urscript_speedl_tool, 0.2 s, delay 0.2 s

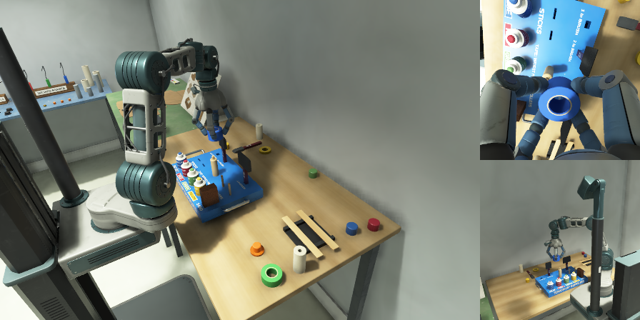R -128 456 936, 1 100 0, 100 -1 -7, 49, tips 0 -35 156, 34 0 156, 0 33 156, -34 0 156. Base. Camera 676, -4 53 85, 100 8 0

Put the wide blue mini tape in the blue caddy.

speedl(in_tool([-0.015, -0.011, 0.107, 0.00, 0.00, 0.00]), a=5)
rq_move(201)
set_thumb([0.000, 0.000, 0.000])
set_index([0.000, 0.000, 0.000])
set_middle([0.000, 0.000, 0.000])
set_ring([0.000, 0.000, 0.000])
set_base([0.000, 0.000, 0.00])
